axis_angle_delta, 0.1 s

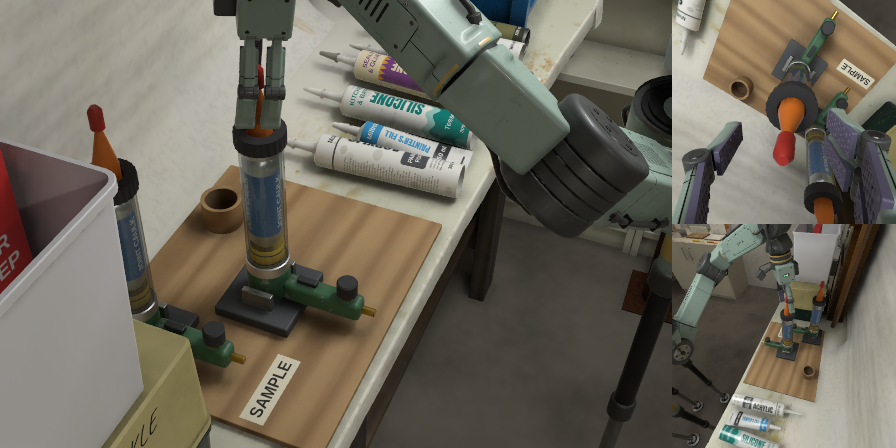R 705 -20 324, 12 -11 -99, -4 99 -12, 75. Base. Camera 700 813 877, -7 -74 -67, -100 9 0

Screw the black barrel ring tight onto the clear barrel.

position: -0.1 0.1 -1.1; rotation: 0.00 0.17 0.99 26.4; gripper: 7.6
base: 0.0 0.0 0.0
